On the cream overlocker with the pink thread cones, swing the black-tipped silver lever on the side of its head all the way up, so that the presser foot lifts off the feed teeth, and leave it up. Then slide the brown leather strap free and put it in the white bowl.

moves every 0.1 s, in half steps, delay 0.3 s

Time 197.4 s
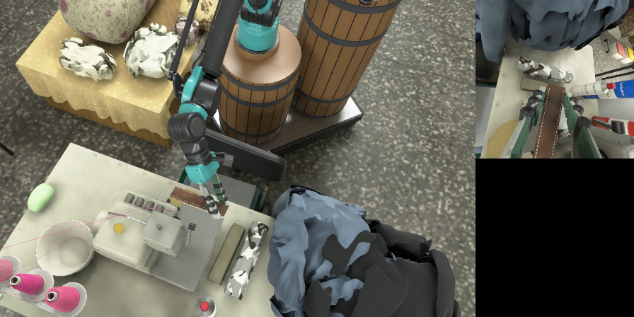C565 R492749330532573440453457423033

R396476526495510498500
R395482523496510498500
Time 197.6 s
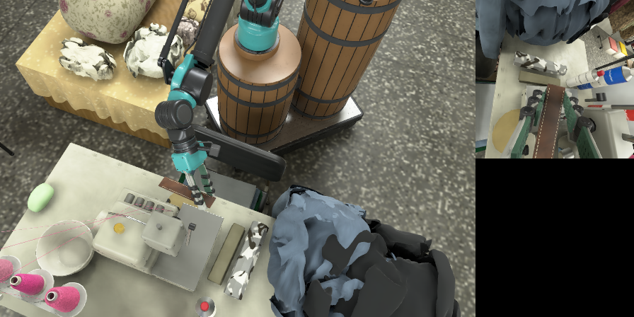C565 R482744334530571436448456427033

R394486521496510498500
R395490519496508498500
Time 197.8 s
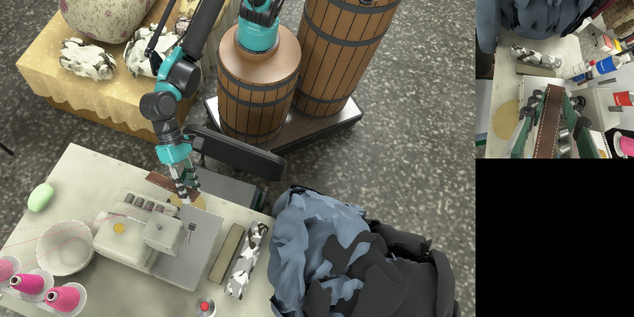C565 R472741337529569433444456430033

R394492516497508497500
R392494511495508496500
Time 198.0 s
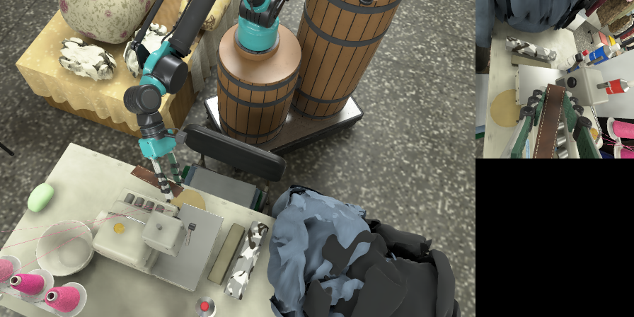C565 R460739339527568432441455433033

R392496506495510498500
R393500498495512498500
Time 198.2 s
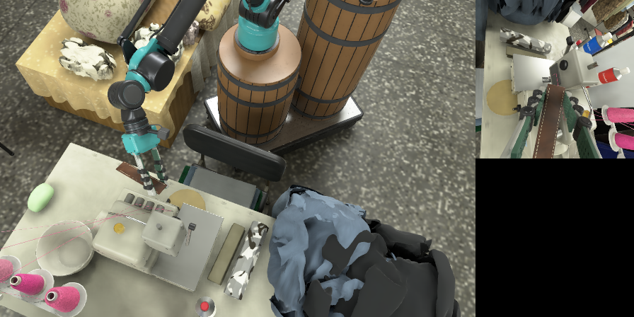C565 R449739341526567430439455435033

R395502490494514495500
R397506480492518494500
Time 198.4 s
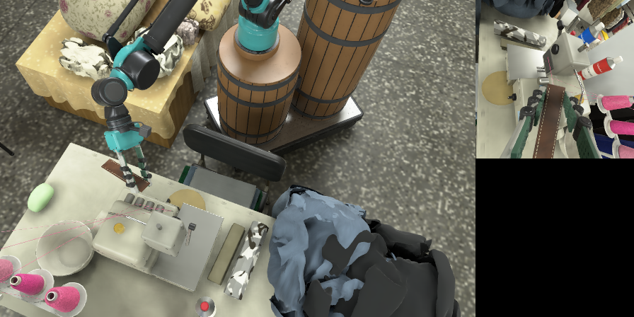C565 R437738342525565428436456437033

R399508470492520494500
R409514453490524493500
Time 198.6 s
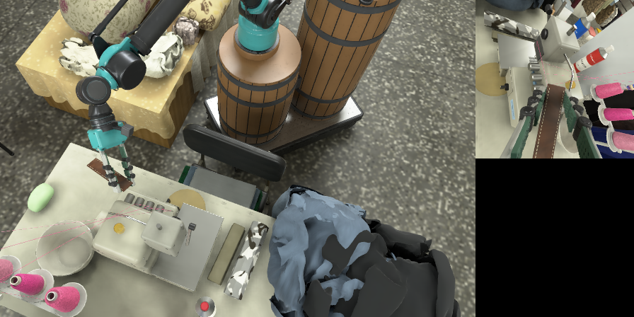C565 R425739342523564426433455441033

R419520437486526492500
R436524423484528491500
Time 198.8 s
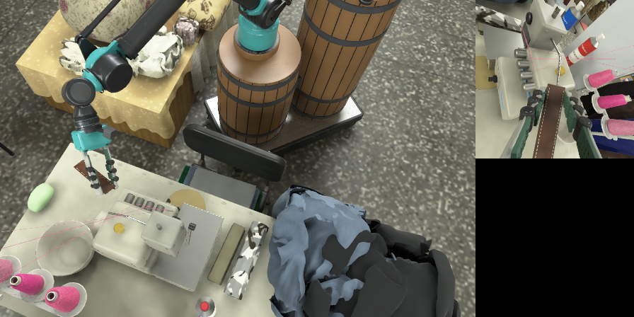C565 R414739340520561424429456446033

R449526414485530489500
R461528406487532490500
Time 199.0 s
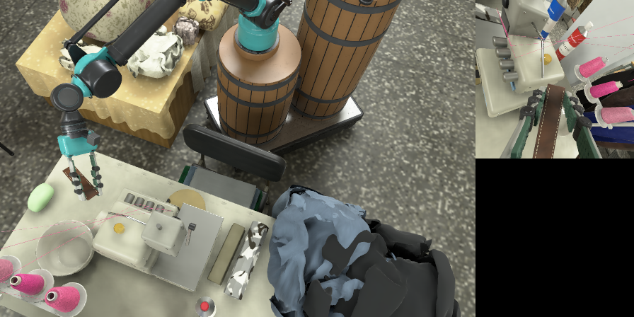C565 R404741335516558420423456453033

R469530403485532489500
R473528404485532489500
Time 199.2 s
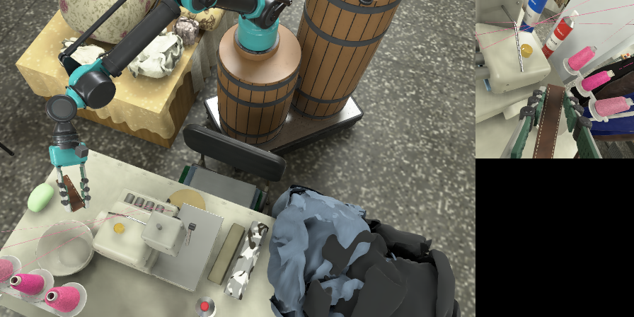C565 R396744327510554416417457463033

R473526409486530492500
R478520427488524492500
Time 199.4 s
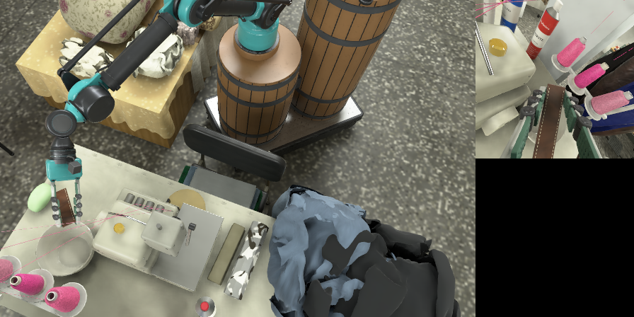C565 R391748316503550413412460474033

R488514449490518493500
R494504473
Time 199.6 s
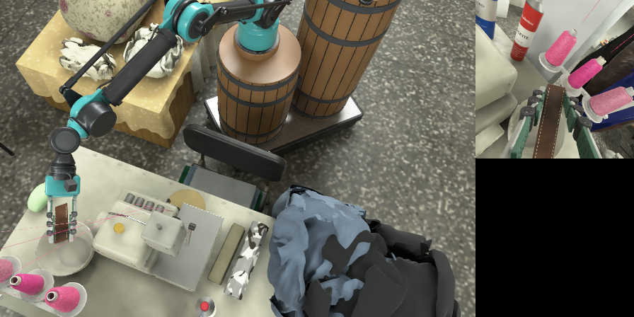C565 R388751306495545411408463486033

hold
hold
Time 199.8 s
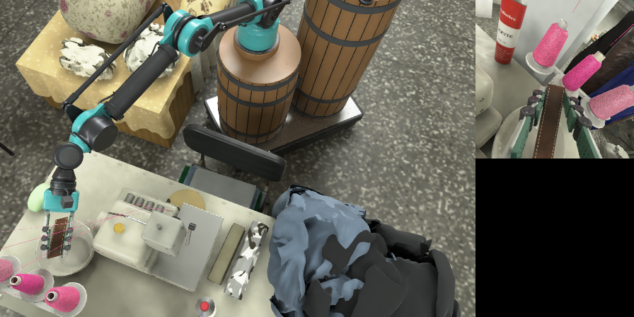C565 R385754297488542410406466496033

hold
R499524497
